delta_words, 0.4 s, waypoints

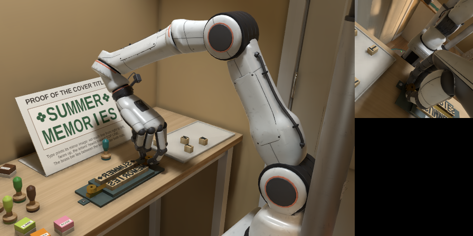R -65 532 1007, 0 100 0, 83 1 -55, 16, tips 21 48 176, 34 86 178, 9 86 178, -14 59 80, -31 59 73. Base. Camera 571, 2 37 93, 100 -5 0

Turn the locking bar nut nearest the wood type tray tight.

R right 1 up 1 away 1 tipnear 1 cw 19 tipleft 1 close 2t500500500i500499500m500500500r500501500l500500501 B500500500
